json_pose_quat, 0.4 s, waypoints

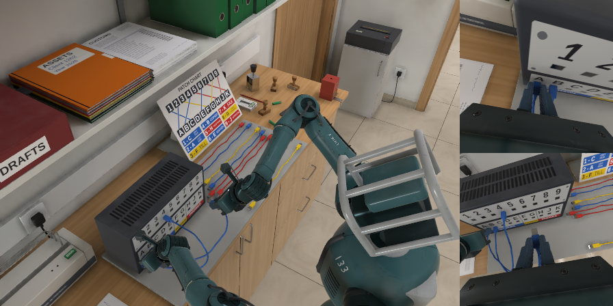R 490 -158 215, 62 -23 -75, -34 -94 0, 14. L 673 3 84, 59 -21 -78, -33 -94 0, 14. Base. Camera 245 626 1150, 18 -73 -66, -97 -24 0
{"right": {"position": [0.490, -0.158, 0.215], "rotation": [0.064, 0.920, -0.162, 0.351], "gripper": 0.014}, "left": {"position": [0.673, 0.003, 0.084], "rotation": [0.056, 0.929, -0.157, 0.329], "gripper": 0.014}, "base": [0.000, 0.000, 0.000]}

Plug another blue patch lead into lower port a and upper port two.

{"right": {"position": [0.493, -0.159, 0.214], "rotation": [0.063, 0.921, -0.162, 0.349], "gripper": 0.000}, "left": {"position": [0.677, 0.003, 0.084], "rotation": [0.057, 0.927, -0.157, 0.337], "gripper": 0.000}}
